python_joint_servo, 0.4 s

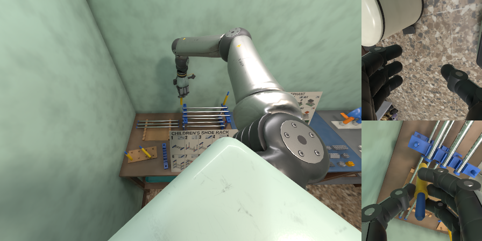R joints 104 48 -127 62 -70 21 -64, 601 -491 1070, 0 1 -100, -98 18 0, 11, tips 0 -15 145, 23 4 144, 0 13 143, -23 5 145. L joints -8 12 -123 25 -12 -21 -108, -193 315 524, -32 25 -91, 50 -77 -39, 50, tips 0 34 145, 23 -33 147, 0 -33 147, -23 -33 147. Torso joints 896. Base. Head -41 52. Camera 109 -52 1616, 47 -41 -78, -66 -75 0
right.servo_j([1.821, 0.831, -2.220, 1.090, -1.221, 0.367, -1.122])
right.gripper.move(0.011)
right.move_thumb(0.000, -0.015, 0.145)
right.move_index(0.023, 0.004, 0.144)
right.move_middle(0.000, 0.013, 0.143)
right.move_ring(-0.023, 0.005, 0.145)
left.servo_j([-0.132, 0.205, -2.143, 0.440, -0.213, -0.369, -1.886])
left.gripper.move(0.050)
left.move_thumb(0.000, 0.034, 0.145)
left.move_index(0.023, -0.033, 0.147)
left.move_middle(0.000, -0.033, 0.147)
left.move_ring(-0.023, -0.033, 0.147)
torso.move(0.896)
base.move(0.000, 0.000, 0.000)
head.move(-0.722, 0.901)

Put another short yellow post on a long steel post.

right.servo_j([1.794, 0.818, -2.256, 0.961, -1.210, 0.422, -1.222])
right.gripper.move(0.000)
right.move_thumb(0.000, 0.003, 0.136)
right.move_index(0.023, 0.004, 0.145)
right.move_middle(0.000, -0.007, 0.134)
right.move_ring(-0.023, 0.004, 0.145)
left.move_thumb(0.000, 0.035, 0.145)
head.move(-0.721, 0.900)
